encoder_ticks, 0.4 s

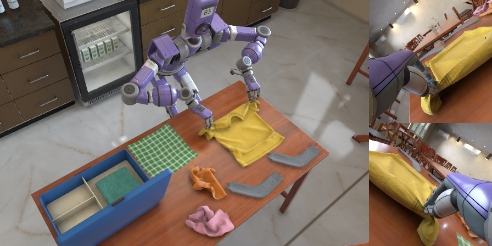R joints 100 73 -75 137 25 -55 67, 519 -185 67, 36 9 -93, 90 23 37, 0, tips 16 42 125, 22 52 126, 5 49 126, -12 47 122. L joints 111 66 -87 138 21 -61 75, 520 147 67, 36 -9 -93, -90 22 -38, 0, tips 17 -37 126, 22 -51 126, 9 -51 126, -12 -47 122. Torso joints 262. Base. Camera 1343 -1045 1486, -49 41 -77, 61 79 3
3186,2881,1194,3607,2335,1424,2813,0,16,42,125,22,52,126,5,49,126,-12,47,122,3312,2801,1054,3616,2290,1352,2902,0,17,-37,126,22,-51,126,9,-51,126,-12,-47,122,262,0,0,2048

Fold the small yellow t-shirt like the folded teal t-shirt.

3194,2899,1191,3616,2393,1436,2770,0,19,74,107,19,32,116,5,37,119,-12,48,122,3321,2819,1050,3627,2342,1373,2861,0,19,-75,107,19,-30,116,5,-40,120,-12,-48,122,262,0,0,2048
